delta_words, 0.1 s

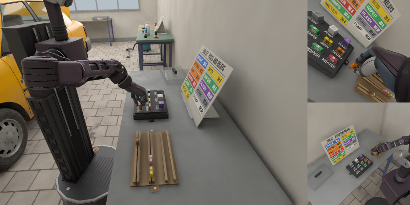R -74 417 689, 0 100 0, 100 0 5, 4, tips 12 30 104, 20 47 106, 5 47 105, -9 35 47, -18 35 43. Base. Camera 526, -1 51 86, 100 2 0

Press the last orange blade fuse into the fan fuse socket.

R down 1 away 57 tipaway 0 close 4t502513496i499493497m500494496r500500500l500500500
